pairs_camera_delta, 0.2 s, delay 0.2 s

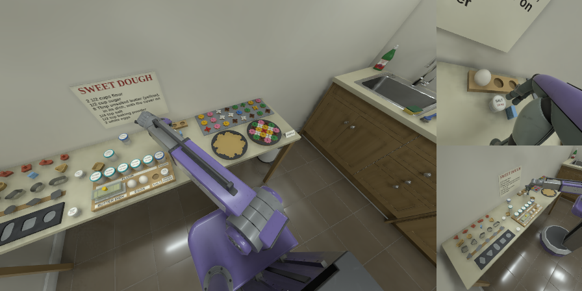R -340 -95 943, 0 60 80, 26 -77 58, 68, tips 15 6 122, 24 89 123, 6 89 123, -8 31 78, -18 32 70. Base. Camera 811, 0 -60 -80

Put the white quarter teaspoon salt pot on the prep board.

position x=+17 y=-35 z=+62 rotation rx=+0.5 ry=-0.8 rz=-1.3 grip=+1 thumb thumb_x=+0 thumb_y=+1 thumb_z=+0 index index_x=+0 index_y=+0 index_z=+0 middle middle_x=+0 middle_y=+0 middle_z=+0 ring ring_x=+0 ring_y=+0 ring_z=+0 little little_x=+0 little_y=+0 little_z=+0 | base forward=+0 left=+0 turn_left=+0.0
